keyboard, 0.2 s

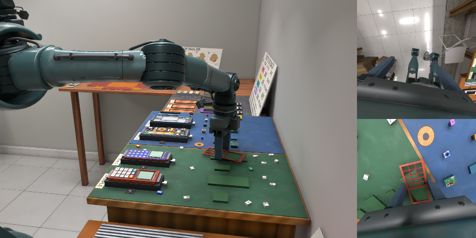R 132 409 840, 0 100 0, 47 0 88, 54. L -560 159 1051, 0 100 0, 88 0 -47, 110. Base. Camera 428, 0 34 94, 100 0 0

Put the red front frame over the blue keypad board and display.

R> a3 r9 x3
